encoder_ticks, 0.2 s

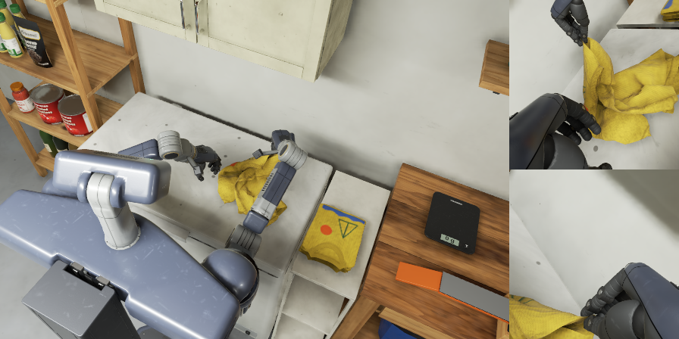R joints -16 52 20 67 14 -70 -35, 694 -70 154, 26 16 -95, 81 50 31, 0, tips 13 42 124, 22 51 126, 2 49 125, -13 47 121, -27 49 109. L joints 39 60 -70 110 45 -85 32, 486 87 148, 0 0 -100, -91 41 -1, 37, tips 15 -21 124, 21 -73 126, 4 -73 125, -13 -74 121, -28 -75 109. Torso joints 599. Base. Camera -224 -374 1211, 59 24 -77, 44 -90 5
1871,2634,2278,2816,2209,1249,1648,0,13,42,124,22,51,126,2,49,125,-13,47,121,-27,49,109,2490,2735,1249,3301,2561,1080,2409,37,15,-21,124,21,-73,126,4,-73,125,-13,-74,121,-28,-75,109,599,0,0,2048

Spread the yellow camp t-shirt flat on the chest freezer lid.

1871,2634,2278,2815,2209,1249,1648,0,19,74,108,19,30,116,5,39,120,-13,48,122,-27,49,109,2442,2700,1213,3262,2484,1109,2454,37,15,-21,124,21,-73,126,4,-72,125,-13,-74,121,-28,-75,109,599,0,0,2048
